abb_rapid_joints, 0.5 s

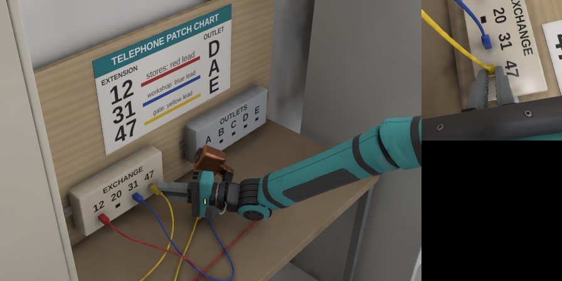R joints -28 8 124 -27 -46 110, 718 428 85, 69 73 0, 0 0 100, 12. Camera -180 904 955, 67 -46 -58, -57 -82 0
MoveAbsJ [-27.8,8.3,123.8,-27.1,-45.7,109.6], vmax, fine, tool0;
g_MoveTo 11.9;

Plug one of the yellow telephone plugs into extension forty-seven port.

MoveAbsJ [-27.4,9.5,122.3,-27.5,-45.3,110.0], vmax, fine, tool0;
g_MoveTo 0.0;
